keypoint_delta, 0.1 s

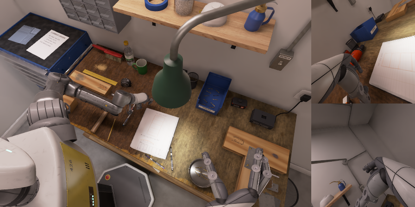R 164 440 89, 12 14 98, 94 -33 -7, 104, tips 9 -10 133, 25 112 135, 7 113 135, -11 113 131. L -116 1002 527, 5 100 6, -88 8 -47, 26, tips 15 -21 122, 17 -81 123, 7 -47 80, -11 -43 71. Camera 1055, -4 88 48, 100 5 0

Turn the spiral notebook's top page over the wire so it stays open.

R500500500500499500499499500 L509515512485497484493503489t500501500i500500500m500500500r500500500
